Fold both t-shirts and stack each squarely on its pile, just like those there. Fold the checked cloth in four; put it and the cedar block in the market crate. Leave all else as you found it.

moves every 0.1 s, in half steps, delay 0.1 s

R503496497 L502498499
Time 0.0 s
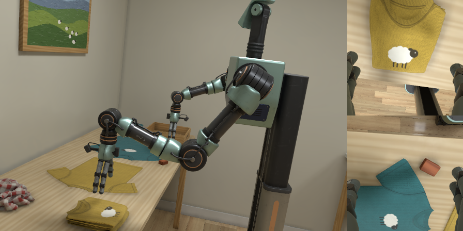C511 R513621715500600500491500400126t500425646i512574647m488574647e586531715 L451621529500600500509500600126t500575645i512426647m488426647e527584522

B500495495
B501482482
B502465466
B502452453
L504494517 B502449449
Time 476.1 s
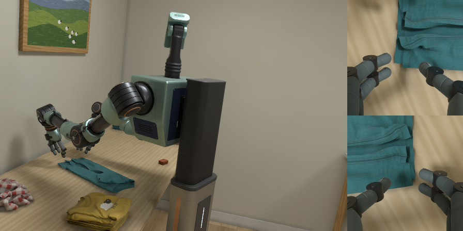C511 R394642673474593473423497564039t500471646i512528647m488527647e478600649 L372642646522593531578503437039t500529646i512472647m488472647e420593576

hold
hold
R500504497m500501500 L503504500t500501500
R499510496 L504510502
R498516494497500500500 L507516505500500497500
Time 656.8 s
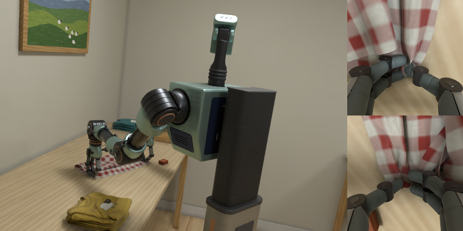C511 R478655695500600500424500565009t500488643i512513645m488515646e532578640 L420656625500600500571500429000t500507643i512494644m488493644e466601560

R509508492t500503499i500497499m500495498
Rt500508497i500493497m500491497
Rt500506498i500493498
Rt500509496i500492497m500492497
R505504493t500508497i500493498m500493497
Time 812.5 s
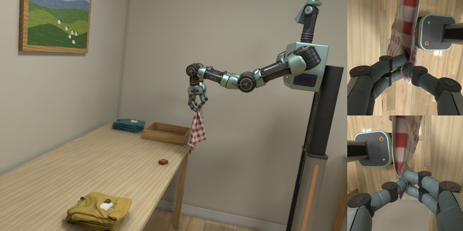C511 R552578762517597482404520520000t500494642i512506644m488507644e623528771 L545578726523597510596479479000t500505643i512494645m488492646e606527691

R506508498e497504503 L506508498e496504498
R504518499e497516503 L504518499e494514499
R504530499e494526502 L503530500e494526499
R503538500e495532504 L503538500e494532499
R503546500e497536503 L503546500e496536498
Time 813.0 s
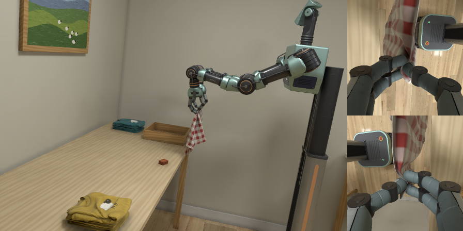C511 R553582762517597482404520520000t500494642i512506644m488507644e623532771 L545582726523597510596480479000t500505643i512494645m488492646e606531691

R503552500e497538503 L504552499e496538498
R504546499e495536504 L503546497e496536498
R504540499e497536503 L505540496e496536498
R504538499e497536503 L504538499e494536499
R503540500e495536504 L504540499e494536499
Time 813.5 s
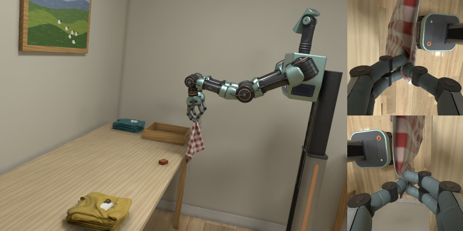C511 R553596762517597482404520520000t500494642i512506644m488507644e623546771 L545596726523597510596480479000t500505643i512494645m488492646e606545691

R503542500e495536504 L503542500e494536499
R503538500e495536504 L503540500e494536499
R504540499e497538503 L504540499e494536499
R504540499e497538503 L504538499e496538498
R504540499e497538503 L503540497e494538499
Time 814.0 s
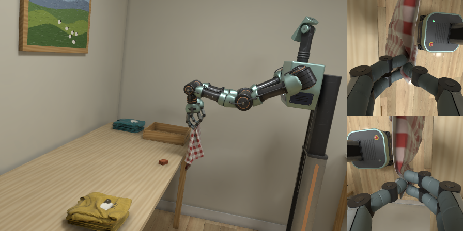C511 R553607762517597482404520520000t500494642i512506644m488507644e623557771 L545607726523597510596479479000t500505643i512494645m488492646e606556691

R503540500e495538504 L503542497e494538499
R503544500e497538503 L504544499e494538499
R503542500e497538503 L503542500e494536499
R504542499e497538503 L503542500e494536499
R504542499e497538503 L504540499e496538498
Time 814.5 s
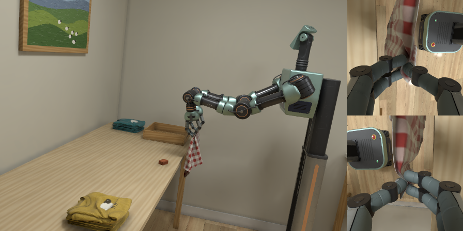C511 R552618762517597482404520520000t500494642i512506644m488507644e623569771 L545619726523597510596479479000t500505643i512494645m488492646e606568691

R504540499e497536503 L504538499e496538498
R503540500e497536503 L504540499e496538498
R503540500e497538503 L504540499e494538499
R503538500e497538503 L503538497e494536499
R504534499e496536501 L502534499e494536499
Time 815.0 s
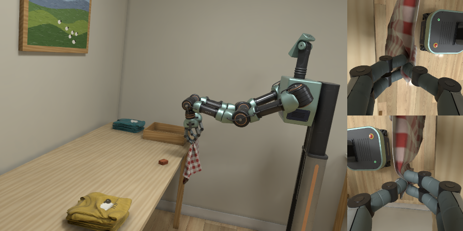C511 R553630762517597482404520520000t500494642i512506644m488507644e623580771 L545630726523597510596479479000t500505643i512494645m488492646e606579691

R504526499e496532501 L502526499e494532499
R503516500e496518501 L504516499e496520501
hold
hold
R504498499
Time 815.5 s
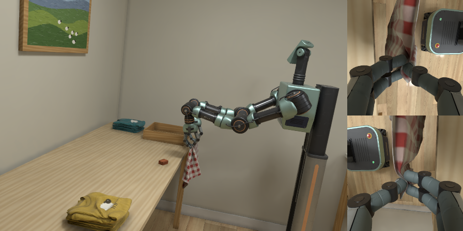C511 R552635762517597482404520520000t500494642i512506644m488507644e623585771 L545635726523597510596480479000t500505643i512494645m488492646e606584691

hold
hold
L502498499
hold
hold
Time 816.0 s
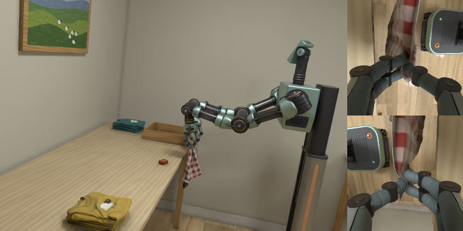C511 R553635762517597482404520520000t500494642i512506644m488507644e623585771 L545635726523597510596479479000t500505643i512494645m488492646e606584691

hold
hold
hold
hold
hold
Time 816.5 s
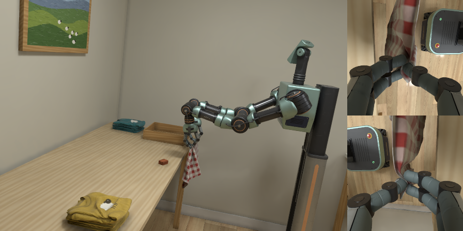C511 R553635762517597482404520520000t500494642i512506644m488507644e623585771 L545635726523597510596480479000t500505643i512494645m488492646e606584691

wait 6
B502500500
B507499500
B515499500
B523498500
B531498500
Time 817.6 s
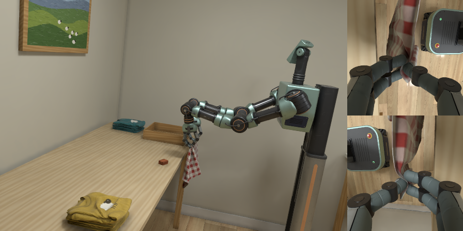C511 R549634763517597482404520520000t500494642i512506644m488507644e617585773 L542635727523597510596480479000t500505643i512494645m488492646e601584693

B539497500
B545497500
B550496500
B554496500
B558495500
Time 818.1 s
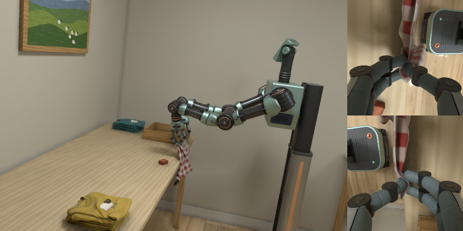C511 R527635769517597482404520520000t500494642i512506644m488507644e595585779 L520635733523597510596480479000t500505643i512494645m488492646e578584699

B560495500
B562495500
B563495500
B561495500
B560495500
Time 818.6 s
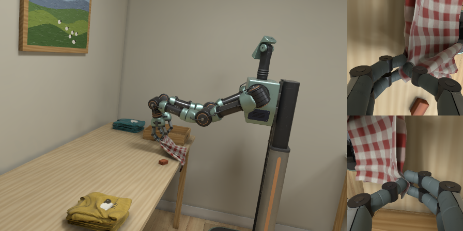C511 R497635778517597482404520520000t500494642i512506644m488507644e564585788 L489635742523597510596479479000t500505643i512494645m488492646e547584708

B556496500
B554496500
B547497500
B541497500
B536497500
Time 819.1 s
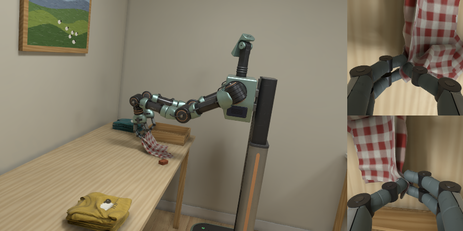C511 R470635785517597481404521520000t500494642i512506644m488507644e539585795 L462635750523597510596479479000t500505643i512494645m488492646e522584715

B528498500
B520498500
B512499500
hold
hold
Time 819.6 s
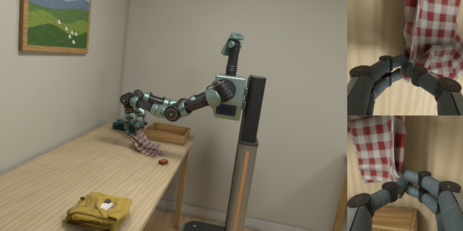C511 R459635788517597481404521520000t500494642i512506644m488507644e530585797 L451635753523597510596479479000t500505643i512494645m488492646e513585718

hold
hold
hold
R498502501501500502500 L497502500501500502500
R496504501501500504500 L496504501501500504500
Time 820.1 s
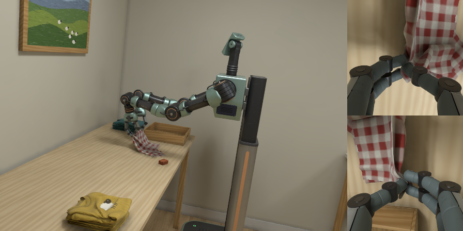C511 R460635788517597482404520520000t500494642i512506644m488507644e530585797 L452635753523597510596480479000t500505643i512494645m488492646e513584717

R493510501501500507500 L494510502501500507500
R491514502502500509500 L491514502502500509500
R487518503502500509500 L487518503502500509500
R484520503502500512500 L484518503502500512500
R483520504502500512500 L483518501502498512500
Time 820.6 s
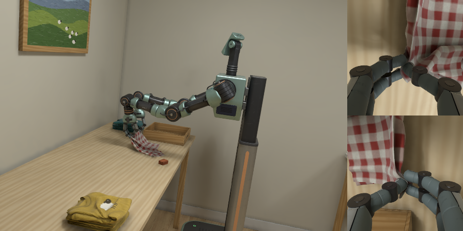C511 R456639789511598483403514520000t500494642i512506644m488507644e530586797 L448639753517598512597486479000t500505643i512494645m488492646e513585717

R483520504502500512500 L484520503502498512500
R483518504502500512500 L484518503502500512500t500481489
R484518505502500512500 L483518504503500513500
R485520504502500512500 L484518503504500512500
R484518503503500513500 L484520503503498510500
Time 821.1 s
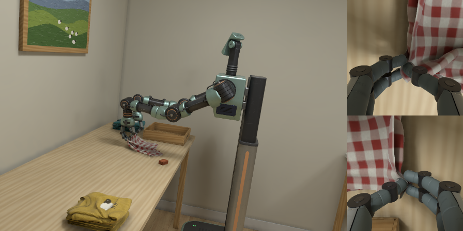C511 R451644790501599484402504520000t500494642i512506644m488507644e530586798 L443644754506599514598496480000t500505643i512494645m488492646e514586717

R484520503502498512500 L484518503502498512500
R486516501502498509500 L486514501502500512500
R490512503502500509500 L491512502502500509500
R496506501 L494508502
R500502500
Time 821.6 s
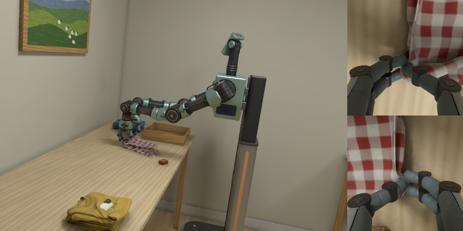C511 R446649791493599486402496520000t500494642i512506644m488507644e531587798 L439649755499599515598504480000t500505643i512494645m488492646e514586717

L502496499501500502500
hold
L504498499
hold
hold
hold
